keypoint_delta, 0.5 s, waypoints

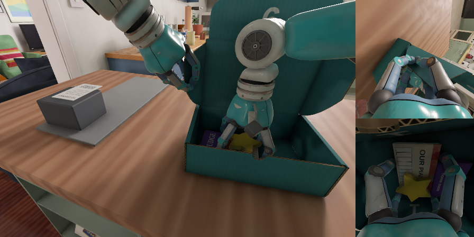R 145 246 278, 4 100 -2, -43 4 90, 103, tips 0 -52 124, 66 0 124, 0 64 124, -53 0 124. L 23 118 343, 53 75 39, 0 -46 89, 2, tips 0 7 123, 7 0 122, 0 -8 124, -7 0 122. Base. Head 20 31. Camera 1105, 0 52 85, 100 0 0

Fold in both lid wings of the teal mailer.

R491499490485501509512500489t500504500i482502503m501483503r516502499 L497500497502501495502497503t500480486i463497459m499530478r537498453 B500500500
